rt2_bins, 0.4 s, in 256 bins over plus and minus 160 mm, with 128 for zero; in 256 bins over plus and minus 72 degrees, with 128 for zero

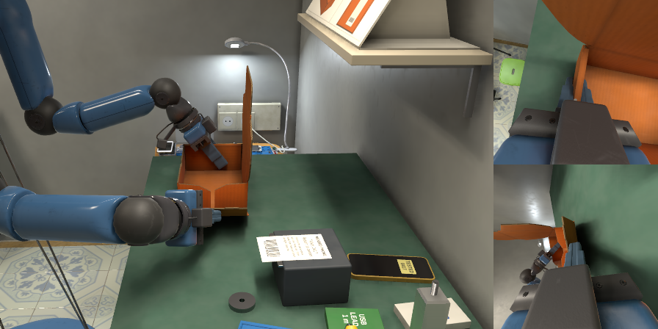R 558 -204 66, 49 77 -41, 0 -47 -88, 0. L 582 155 28, 59 0 -80, 0 -100 0, 14. Base. Camera 562 -1062 542, 7 92 -40, 100 -7 1

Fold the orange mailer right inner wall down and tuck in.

0 132 142 130 134 128 129 151 128 128 128 128 128 128 228 128 128 128
